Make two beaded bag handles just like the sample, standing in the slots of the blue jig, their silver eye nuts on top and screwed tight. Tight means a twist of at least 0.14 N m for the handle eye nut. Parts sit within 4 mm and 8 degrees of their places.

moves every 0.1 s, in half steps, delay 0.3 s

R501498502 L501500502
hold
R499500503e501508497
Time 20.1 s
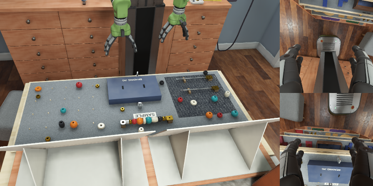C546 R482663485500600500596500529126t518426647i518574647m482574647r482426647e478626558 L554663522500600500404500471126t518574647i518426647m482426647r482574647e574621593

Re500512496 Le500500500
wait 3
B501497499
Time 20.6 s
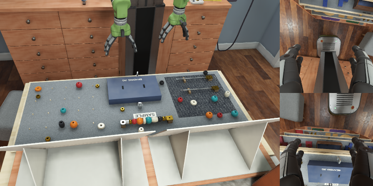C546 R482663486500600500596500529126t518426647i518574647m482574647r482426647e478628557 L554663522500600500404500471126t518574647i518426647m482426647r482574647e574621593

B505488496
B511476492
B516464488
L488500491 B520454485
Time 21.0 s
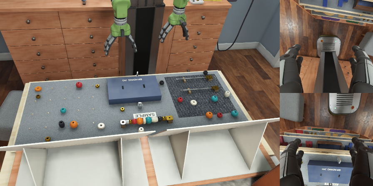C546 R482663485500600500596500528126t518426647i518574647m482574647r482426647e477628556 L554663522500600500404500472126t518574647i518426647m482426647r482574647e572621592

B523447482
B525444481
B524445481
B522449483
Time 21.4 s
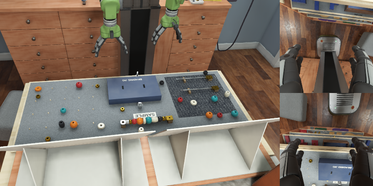C546 R464663476500600500597500525126t518426647i518574647m482574647r482426647e460628545 L537663509500600500403500475126t518574647i518426647m482426647r482574647e557621577

B519456485
B515465488
B510477492
B504490497
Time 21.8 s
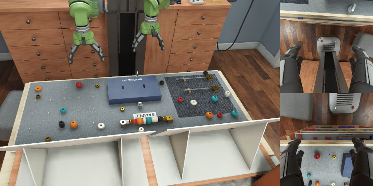C546 R437663462500600500598500520126t518426647i518574647m482574647r482426647e439628533 L512663492500600500402500481126t518574647i518426647m482426647r482574647e538621560

hold
hold
hold
hold
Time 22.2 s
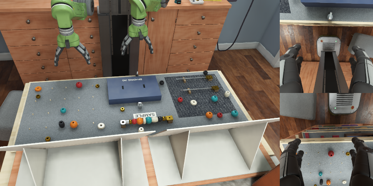C546 R428663458501600500598499518126t518426647i518574647m482574647r482426647e433628531 L503663486501600500402501483126t518574647i518426647m482426647r482574647e532621556

hold
hold
hold
hold
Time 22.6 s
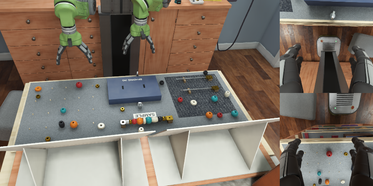C546 R430663459500600500598500518126t518426647i518574647m482574647r482426647e433628530 L505663487500600500402500482126t518574647i518426647m482426647r482574647e532621555

hold
hold
hold
hold
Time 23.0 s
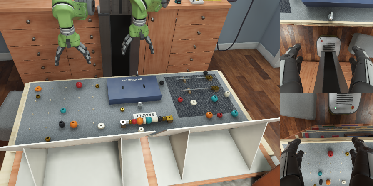C546 R429663458500600500598500518126t518426647i518574647m482574647r482426647e433628530 L504663487500600500402500482126t518574647i518426647m482426647r482574647e532621555

hold
hold
hold
hold
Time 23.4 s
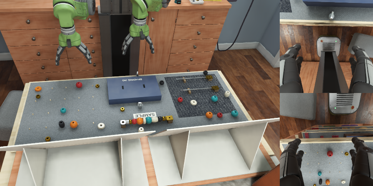C546 R429663459500600500598500518126t518426647i518574647m482574647r482426647e433628530 L504663487500600500402500482126t518574647i518426647m482426647r482574647e532621555

hold
hold
hold
R476500479497494511500t500505500i500495500m500495500r500505500 L528502461489496488500t500495500i500505500m500505500r500495500
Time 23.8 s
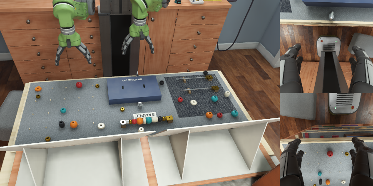C546 R429663459500600500598500518126t518426647i518574647m482574647r482426647e433628530 L504663487500600500402500482126t518574647i518426647m482426647r482574647e532621555

R451502455494488522500t500510500i500490500m500490500r500510500e498494469 L557504418475492477500t500489500i500511500m500511500r500489500
R431498436492488530500t500511500i500489500m500489500r500511500e498490462 L573500395467488471500t500488500i500512500m500512500r500488500
R423494427490488534500t500510500i500489500m500489500r500511500 L578490388463488468500t500490500i500511500m500511500r500489500
R418486418484486537500t500507500i500489500m500489500r500511500 L581478381459490466500t500493500i500511500m500511500r500489500
R418476411483484538500t500506500i500489500m500489500r500511500 L584464377457490465500t500495500i500511500m500511500r500489500
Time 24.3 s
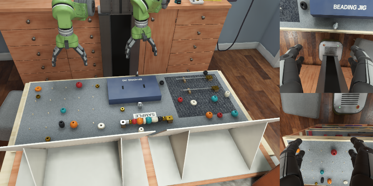C546 R422663452490599498597510523116t518434647i518566647m482566647r482434647e433627525 L512663475511599489403508478116t518566647i518434647m482434647r482566647e530624550

R420466403479482540500t500505500i500489500m500489500r500511500 L584450377452492465500t500495500i500511500m500511500r500489500
R422458397476482539500t500506500i500489500m500489500r500511500 L581438377449494465500t500494500i500511499m500511499r500489499
R427446390472480539500t500507500i500489500m500489500r500511500 L578424376447498464500t500493500i500511494m500511494r500489494
R433436384469478539500t500508500i500489500m500489500r500511500 L572412377445502465500t500492500i500512489m500512489r500488489
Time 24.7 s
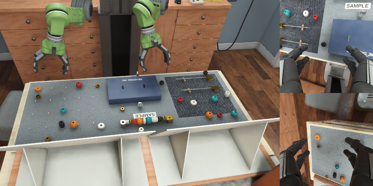C546 R404660434466593486588537530093t518443647i518553647m482553647r482447647e431629513 L531658449535587465409523466093t518556647i518447647m482447647r482553647e528628541

R441426379467476538500t500509500i500489500m500489500r500511500 L563400382444506468500t500491498i500513485m500513485r500487485
R450416379462474538500t500509500i500488500m500488500r500512500 L555392387444510468500t500491494i500511489m500511489r500489489
R462404379459474538500t500509500i500490500m500490500r500510500 L541388395446516467500t500491491i500510494m500510494r500490494
R473394382457472537500t500509500i500494500m500494500r500506500 L527384403447522468500t500491488i500510498m500510498r500490498
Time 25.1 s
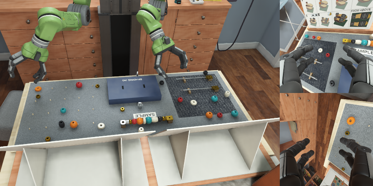C546 R388648408446576464569564533071t518452647i518540647m482540647r482460647e429629501 L547641421554557438416530455069t518548647i518463639m482463639r482537639e527631530

R487386385455470533500t500512500i500496500m500496500r500504500 L512384412450528469500t500489489i500505500m500505500r500495500
R499380394454468532500t500503499i500494498m500494498r500506498 L499388419452534470500t500490493i500505500m500505500r500495500
R512374405452466533500t500510497i500483495m500483495r500517495 L485398430460538470500t500492497i500503500m500503500r500497500
R522374418452464533500t500504500i500501500m500501500r500499500 L473408442467542471500t500493499i500503500m500503500r500497500
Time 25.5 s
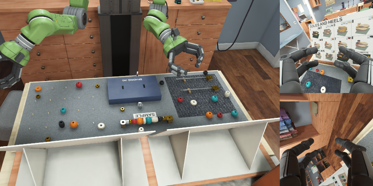C546 R380627381440547436544587522050t518464647i518530647m482530647r482470647e427627492 L555616398553518417417532453043t518535636i518476631m482476631r482524631e528631522

R524394442461470528500t500507499i500495499m500495499r500505499 L471434462476538475500t500494500
R526416464469476523500t500500501i500509502m500509502r500491502 L475456477483530480500
R525430476474480520500e496500493 L475470485490526483500t500500499i500502499m500502499r500498499e511458496
R525432479476482519500t500498501 L475474485491526484500t500498499i500506498m500506498r500494498
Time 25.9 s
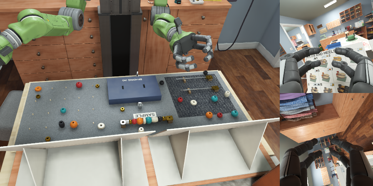C546 R383601361451510413521598500033t518473646i518522645m482522645r482478645e425624485 L550595383530486406414539467029t518524631i518479631m482479631r482521631e531629515

R520448486483484515500 L483482487493520488500t500500499i500501500m500501500r500499500
R517470493490488510500 L490494494497514490500t500498501i500498501m500498501r500502501
R515476498492492509500 L490496503499510491500t500499501i500497501m500497501r500503501
R515474498492492509500 L488498507500510493500
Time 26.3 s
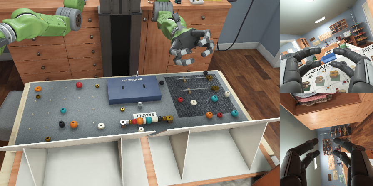C546 R388586354463489408508599485039t518472646i518528646m482528646r482472646e424623483 L544589378510477403415548480023t518521630i518483630m482483630r482517630e533617515

R515474498493492511500e498498497 L488500503500510493500e503466494
R513474499493492511500e497500495 L489498497500510493500e504478491
R515476498492492509500e497502495 L489500497500510493500e505482488
R515476498492494509500e499502494 L489500497500510493500e506482490
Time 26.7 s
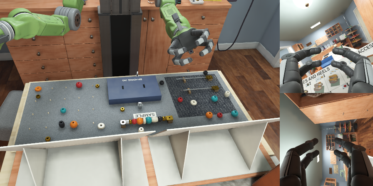C546 R391581353470481406502598480040t518472647i518528646m482528646r482472646e423622482 L542588378502476403416553486024t518520631i518480630m482480630r482520630e534602516

R513476495492494509500e499502494 L490498499500510493500e506484490
R513474495492494509500e499500491 L491498501500510493500e506486490
R518474499494490513500e499498491 L491502501502510492500e506488490
R525476504494488517500 L489508502506512490500
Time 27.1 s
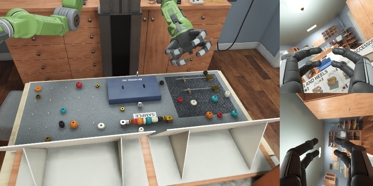C546 R394576352476474406496597474040t518472647i518528646m482528646r482472646e423623480 L539589377493476403419557492024t518520631i518480631m482480631r482520631e535599515

R528476505496484521500 L488514503507514489500
R530476508495480524500 L488514507506514487500e508510493
R539476512494478526500 L489518504506514487500
R549470513494478526500 L488516503507514489500
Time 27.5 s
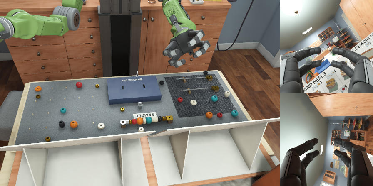C546 R398571350481467408488594469040t518472647i518528646m482528646r482472646e424611482 L536590376484480403422563500024t518520631i518480631m482480631r482520631e536594514

R543472507493482525500 L488514503509514488500e507500489
R561484502495478542500e493488488 L489546509519520477500e513510490
R593496501497470567500e490496483 L489580518531530466500e520502486
R608526507502462582500 L502608531544532460500e522500487
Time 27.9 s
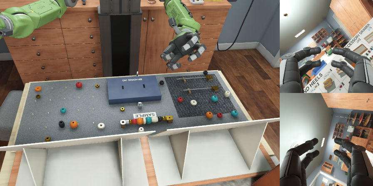C546 R405567352498461408477590463040t518472647i518528646m482528646r482472646e423594485 L533594377472486405429569511024t518520631i518480631m482480631r482520631e537596513

R605566513512460588500 L522624545552528458500e522512487
R585602522522462589500 L543628563558522460500e523522489
R561628529528466588500e492486491 L560630576563518461500e523528489
R528644539536468586500 L578620587566510462500e522520490
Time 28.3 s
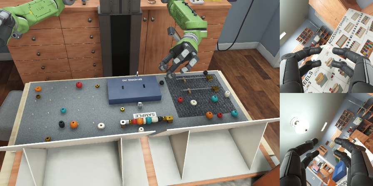C546 R425570352536469412447571454040t518472647i518528646m482528646r482472646e421591483 L531613381455518413452578541024t518520631i518480631m482480631r482520631e541598511

R499652547543472582500 L592610595564504463500e522510490
R468650556547476577500 L600596604564500463500
R446644566549480573500 L605582613562498464500e518496492
R426626575549486569500e497496490 L605562617561494465500e518498494
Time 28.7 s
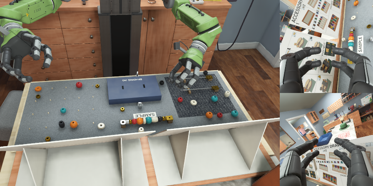C546 R437600359560520423423540450040t518472647i518528646m482528646r482472646e419589482 L546641398459566437478560577024t518520631i518480631m482480631r482520631e546603511

R413608581549490564500e497498495 L605546617557492467500e516498495
R400586583549494560500 L602528616554490466500e515498494
R394570585547498556500 L594518610549488469500
R423540559533498541500 L564508574534492478500
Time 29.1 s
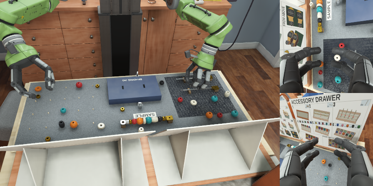C546 R424631374545571446415515449040t518472647i518528646m482528646r482472646e418589482 L568659423481594471486526596024t518520631i518480631m482480631r482520631e549603511

R468514525 L524502530516498491500
R497498502503500505500
L497500502
hold
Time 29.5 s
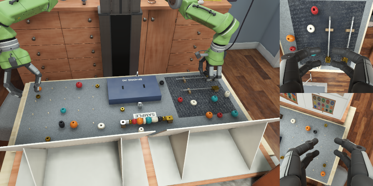C546 R405645389518594470414500449040t518472647i518528646m482528646r482472646e417588481 L586662442499600499482501598024t518520631i518480631m482480631r482520631e551602511

hold
hold
R500498504
R500498504 L499498503
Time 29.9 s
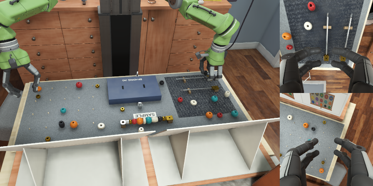C546 R405645388517594470414500450040t518472647i518528646m482528646r482472646e417588481 L586663442500600500482500598024t518520631i518480631m482480631r482520631e551602511

hold
hold
R496506516491498496500t500502500i500499500m500499500r500501500e497530523 L498528504e501498497
R491518533482494489500t500505500i500496500m500496500r500504500 L498558504
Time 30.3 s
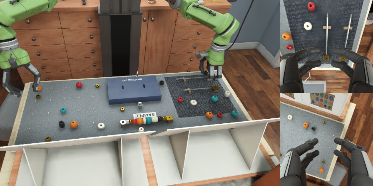C546 R405645389517594470414500450040t518472647i518528646m482528646r482472646e417588481 L585662442500600500482500598024t518520631i518480631m482480631r482520631e551602511

R486528547475492485500t500505500 L496570505
R482528552470492480500t500504500i500496500m500496500r500504500e495526540 L498562504e501544497
R481534555469492479500 L498538504
R481534555469492479500t500507498i500490498m500490498r500510498 L499512503
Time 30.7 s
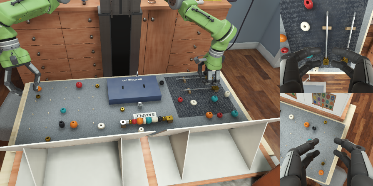C546 R404648394524589461415500447033t518476647i518525646m482525646r482475646e416596491 L585672442500600500482500598024t518520631i518480631m482480631r482520631e551604511

R482536557469492479500t500501500i500499500m500499500r500501500
R481536555469492479500t500505498i500494498m500494498r500507498
R482540552471490478500t500497501i500503501m500503501r500497501
R481544551474490478500
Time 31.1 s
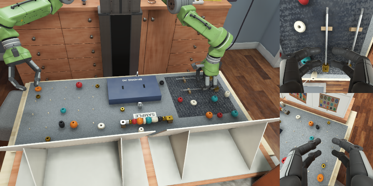C546 R400655405539573444419500442021t518481646i518519645m482519645r482481645e416602505 L585677442500600500482500598024t518520631i518480631m482480631r482520631e550608511

R482552545475492480500
R485558539478494483500
R492562526487496489500
R497560511
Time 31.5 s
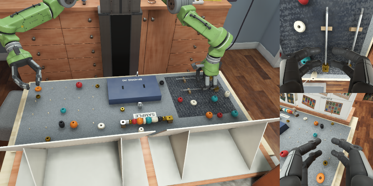C546 R397664415553554434422500437026t518479646i518521646m482521646r482479646e413610511 L585677442500600500482500598024t518520631i518480631m482480631r482520631e550609511

R502538503
R501512502 L501500502
hold
hold
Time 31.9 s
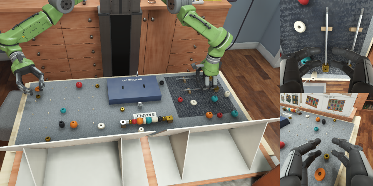C546 R396675417557547432424500435027t518479647i518522646m482522646r482478646e410616510 L585677442500600500482500598024t518520631i518480631m482480631r482520631e550609511

hold
hold
hold
hold
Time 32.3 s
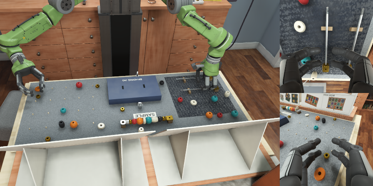C546 R396675417557547432424500436027t518479647i518522646m482522646r482478646e410616510 L585677442500600500482500598024t518520631i518480631m482480631r482520631e550609511

hold
R501510502t500505500i500496500m500496500r500504500 L498514501t500495500i500505500m500505500r500495500
R501522502499500498500e494516494 L498528501502500499500t500497499i500503499m500503499r500497499e501504497
R500528500t500505500i500496500m500496500r500504500 L498534501t500497500i500502500m500502500r500498500
R498526501t500505500i500496500m500496500r500504500 L500530500t500500499i500501500m500501500r500499500
R499514503t500505500i500496500m500496500r500504500 L501518502t500498499i500504499m500504499r500496499
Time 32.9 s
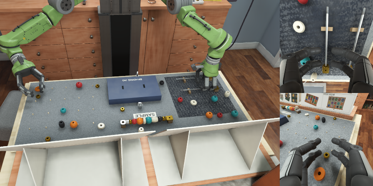C546 R396678417557547432424500436021t518482647i518519646m482519646r482481646e410617510 L585681442500600500482500598018t518517631i518483630m482483630r482517630e551609511

Rt500505500i500496500m500496500r500505500 Lt500501500i500501500m500501500r500499500
Rt500505500i500496500m500495500 Lt500499500i500503499m500503499r500497499
Rt500505500i500496500r500506500 Lt500499501i500500501m500500501r500500501
R501504502t500505500i500496500m500499499r500501499 Lt500499500i500502500m500502500r500498500
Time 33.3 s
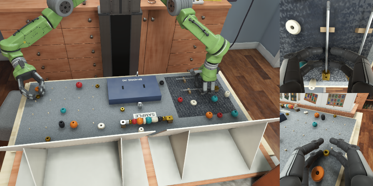C546 R395681417557546432424500436011t518488647i518515646m482517647r482483647e409619509 L585685442500600501482499598015t518516630i518485630m482485630r482515630e551610510

Rt500505500i500495500m500500499r500501499 Li500499501m500499501r500501501
Ri500495500
Ri500495500
Ri500495500r500501500
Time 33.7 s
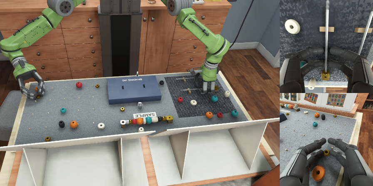C546 R395681417557546432424500436000t518494647i518510646m482516647r482484647e409619509 L585685442500600501482499598013t518515630i518486630m482486630r482514630e551610510

Rt500504499i500496498m500495499r500505499
Rt500504498i500495497m500495498r500506498
Rt500505498i500495497m500494498
hold
Rm500495499r500506498 Li500501500m500501500r500499500
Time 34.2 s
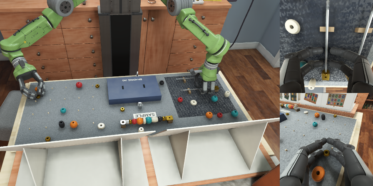C546 R395681417557546432424500436000t518495647i518508647m482516647r482484647e409619509 L585685442500600501482499598014t518515630i518485631m482485631r482515631e551610510

Lt500495501i500505500m500505500r500495500
L498498501
Ri500495498 Li500505500m500505500r500495500
Rt500503498 Lt500496500i500505500m500505500r500495500
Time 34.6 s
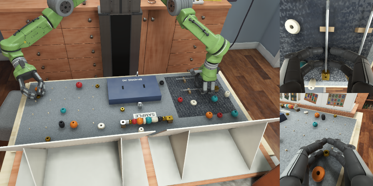C546 R396681417557546432423500436000t518496647i518508647m482514646r482484646e409619509 L585685442500600501482499598014t518515630i518485631m482485631r482515631e551610510

Lt500496500i500505500m500505500r500495500
Lt500496500i500505500m500505500r500495500
Lt500500498i500502498m500502498r500498498
Ri500496498 Lt500498497i500505496m500505496r500495496
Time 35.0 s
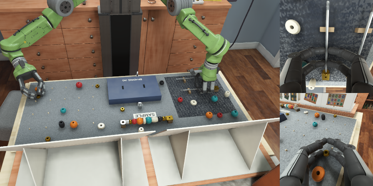C546 R396681417557546432423500436000t518496647i518508647m482514646r482484646e409619509 L585685442500600501482499598002t518509631i518491631m482491631r482509631e551610510

Lr500494496
Lm500505497
Li500506497m500506497r500493496
Lt500497498i500507496m500507496r500492495
Lt500496498
